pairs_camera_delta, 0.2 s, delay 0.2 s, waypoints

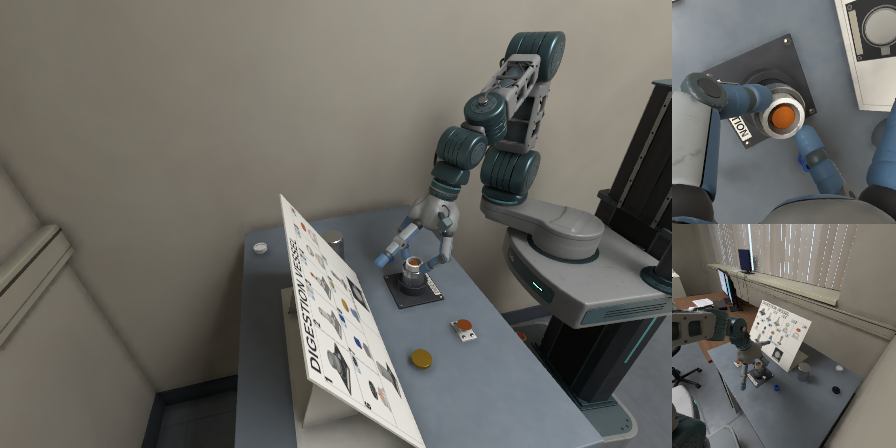R 180 81 739, -24 88 41, -58 -47 66, 34, tips 0 -27 157, 124 0 138, 0 26 158, -123 0 139. Base. Camera 572, -7 -84 -54

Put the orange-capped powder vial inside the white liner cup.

position x=-1 y=-6 z=-5 grip=-17 thumb thumb_x=+0 thumb_y=+9 thumb_z=-4 index index_x=-12 index_y=+0 index_z=+9 middle middle_x=+0 middle_y=-16 middle_z=-7 ring ring_x=+11 ring_y=+0 ring_z=+8
